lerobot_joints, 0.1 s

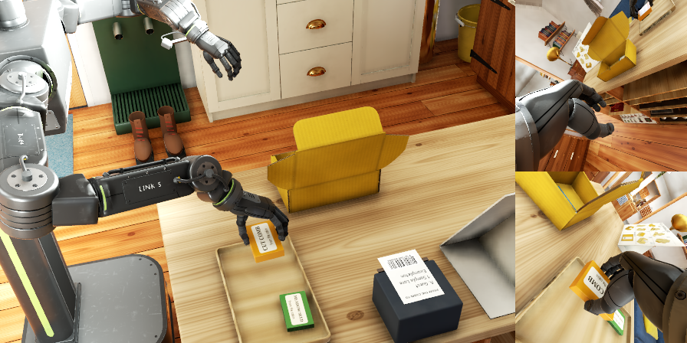R joints 71 87 -85 109 54 -45 31, 493 -445 75, 5 -19 -98, 100 7 4, 53, tips 13 7 104, 18 73 106, 3 73 105, -11 73 102, -23 69 92. L joints 69 51 -69 122 55 -56 20, 506 85 156, 26 -5 -96, -62 76 -21, 31, tips 12 -17 104, 18 -60 105, 3 -61 105, -11 -61 102, -23 -62 92. Torso joints 670. Base. Camera 380 -1275 896, 11 78 -62, 98 -19 -7
{"right_j1.pos": 70.8, "right_j2.pos": 86.8, "right_j3.pos": -85.2, "right_j4.pos": 109.4, "right_j5.pos": 54.0, "right_j6.pos": -45.1, "right_j7.pos": 30.9, "right_grip.pos": 66, "right_thumb_x.pos": 13.4, "right_thumb_y.pos": 7.1, "right_thumb_z.pos": 104.4, "right_index_x.pos": 18.1, "right_index_y.pos": 72.6, "right_index_z.pos": 105.6, "right_middle_x.pos": 3.1, "right_middle_y.pos": 72.8, "right_middle_z.pos": 105.5, "right_ring_x.pos": -10.7, "right_ring_y.pos": 73.0, "right_ring_z.pos": 102.3, "right_little_x.pos": -23.2, "right_little_y.pos": 68.8, "right_little_z.pos": 91.6, "left_j1.pos": 68.6, "left_j2.pos": 51.2, "left_j3.pos": -69.2, "left_j4.pos": 122.5, "left_j5.pos": 55.5, "left_j6.pos": -56.3, "left_j7.pos": 20.2, "left_grip.pos": 38, "left_thumb_x.pos": 12.2, "left_thumb_y.pos": -17.5, "left_thumb_z.pos": 104.1, "left_index_x.pos": 18.0, "left_index_y.pos": -60.4, "left_index_z.pos": 105.5, "left_middle_x.pos": 3.0, "left_middle_y.pos": -60.8, "left_middle_z.pos": 104.9, "left_ring_x.pos": -10.9, "left_ring_y.pos": -60.8, "left_ring_z.pos": 102.3, "left_little_x.pos": -23.1, "left_little_y.pos": -62.5, "left_little_z.pos": 91.8, "t1.pos": 669.8, "forward.pos": 0.0, "left.pos": 0.0, "turn_left.pos": 0.0}

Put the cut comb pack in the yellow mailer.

{"right_j1.pos": 69.3, "right_j2.pos": 88.2, "right_j3.pos": -84.7, "right_j4.pos": 124.2, "right_j5.pos": 39.6, "right_j6.pos": -52.1, "right_j7.pos": 50.1, "right_grip.pos": 47, "right_thumb_x.pos": 13.3, "right_thumb_y.pos": 26.0, "right_thumb_z.pos": 102.3, "right_index_x.pos": 17.9, "right_index_y.pos": 62.1, "right_index_z.pos": 105.3, "right_middle_x.pos": 3.2, "right_middle_y.pos": 66.6, "right_middle_z.pos": 104.9, "right_ring_x.pos": -10.0, "right_ring_y.pos": 70.5, "right_ring_z.pos": 102.2, "right_little_x.pos": -23.3, "right_little_y.pos": 68.7, "right_little_z.pos": 91.6, "left_j1.pos": 68.6, "left_j2.pos": 51.2, "left_j3.pos": -69.2, "left_j4.pos": 122.4, "left_j5.pos": 55.5, "left_j6.pos": -56.3, "left_j7.pos": 20.2, "left_grip.pos": 37, "left_thumb_x.pos": 12.3, "left_thumb_y.pos": -17.1, "left_thumb_z.pos": 103.9, "left_index_x.pos": 18.0, "left_index_y.pos": -60.3, "left_index_z.pos": 105.5, "left_middle_x.pos": 3.0, "left_middle_y.pos": -60.9, "left_middle_z.pos": 104.9, "left_ring_x.pos": -10.8, "left_ring_y.pos": -60.9, "left_ring_z.pos": 102.3, "left_little_x.pos": -23.0, "left_little_y.pos": -62.2, "left_little_z.pos": 91.8, "t1.pos": 669.8, "forward.pos": -0.2, "left.pos": -0.1, "turn_left.pos": 0.0}
